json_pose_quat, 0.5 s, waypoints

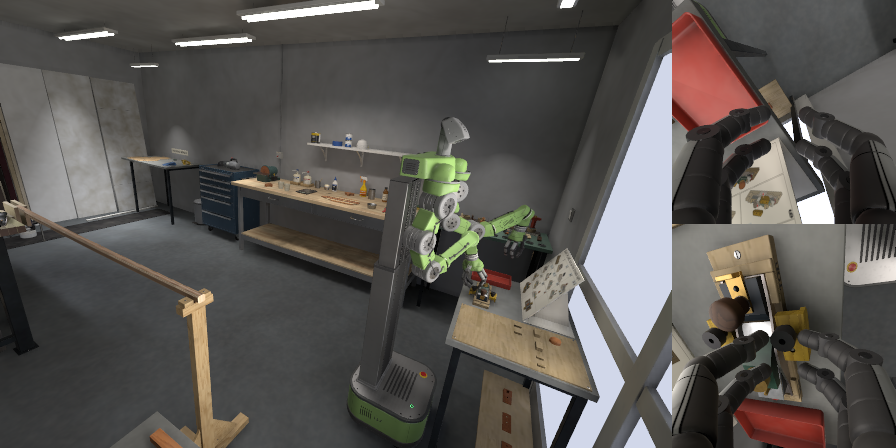R 292 107 55, 29 14 -95, -95 16 -27, 26, tips 19 -21 147, 18 21 146, -18 21 146, -18 -21 147. L 441 475 135, 0 0 -100, 54 84 0, 26, tips 18 21 146, 18 -21 147, -18 -21 147, -18 21 147. Base. Camera 278 -1432 766, -44 84 -32, 87 49 8
{"right": {"position": [0.292, 0.107, 0.055], "rotation": [0.157, -0.646, 0.746, -0.045], "gripper": 0.026, "thumb": [0.019, -0.021, 0.147], "index": [0.018, 0.021, 0.146], "middle": [-0.018, 0.021, 0.146], "ring": [-0.018, -0.021, 0.147]}, "left": {"position": [0.441, 0.475, 0.135], "rotation": [0.001, -0.284, -0.959, 0.002], "gripper": 0.026, "thumb": [0.018, 0.021, 0.146], "index": [0.018, -0.021, 0.147], "middle": [-0.018, -0.021, 0.147], "ring": [-0.018, 0.021, 0.147]}, "base": [0.000, 0.000, 0.000]}

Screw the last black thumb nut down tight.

{"right": {"position": [0.276, 0.101, 0.051], "rotation": [0.061, -0.950, 0.298, -0.065], "index": [0.018, 0.022, 0.147], "ring": [-0.018, -0.020, 0.146]}, "left": {"position": [0.441, 0.476, 0.135]}}
